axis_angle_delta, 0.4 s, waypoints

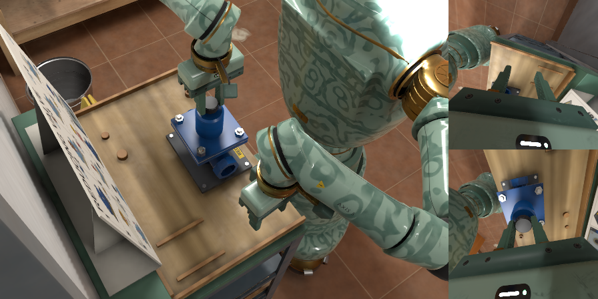R 436 1 199, 0 0 -100, 100 0 0, 32. L 466 238 161, 0 1 -100, 100 9 0, 50. Base. Camera 742 456 898, -33 -42 -84, -83 55 4

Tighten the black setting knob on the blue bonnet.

right position: 0.2 -0.1 0.0; rotation: 0.00 0.00 -1.00 35.4; gripper: 4.3
left position: 0.0 0.0 -0.1; rotation: -1.00 -0.04 0.04 0.4
base: 0.0 0.0 0.0
